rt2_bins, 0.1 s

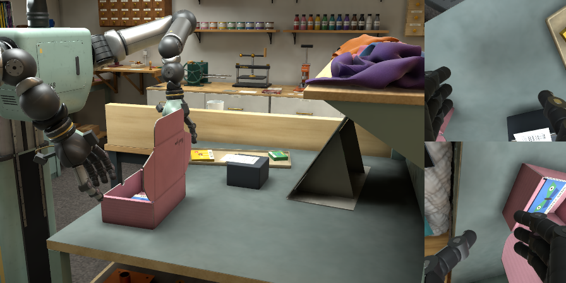R 494 -293 994, 26 40 -88, -45 86 26, 47, tips 0 -33 145, 23 32 147, 0 32 146, -23 31 147. L 427 200 966, 12 -7 -99, 38 93 -2, 110, tips 0 65 145, 23 -63 147, 0 -63 147, -23 -63 147. Base. Camera 1117 -1032 1352, -40 88 -26, 91 42 0

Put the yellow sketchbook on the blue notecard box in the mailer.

0 128 128 128 128 128 128 159 128 128 128 128 128 128 128 128 128 128 128 128 127 151 127 129 128 105 31 128 128 128 128 128 128 128 128 128 128 128 128 128 128 128
